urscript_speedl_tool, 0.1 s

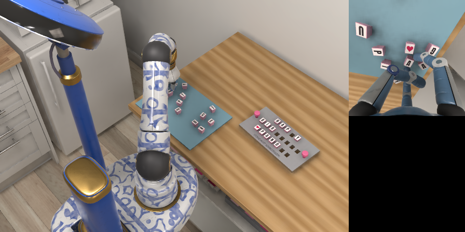R -85 1474 1383, 0 100 -1, -47 1 88, 36, tips 0 29 102, 22 12 147, -21 12 147. Base. Camera 1513, -3 76 65, 100 5 0

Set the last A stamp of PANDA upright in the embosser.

speedl(in_tool([0.000, 0.000, 0.000, 0.00, 0.00, 0.00]), a=5)
rq_move(204)
set_thumb([0.000, 0.000, 0.000])
set_index([0.000, 0.000, 0.000])
set_middle([0.000, 0.000, 0.000])
set_base([0.000, 0.000, 0.00])
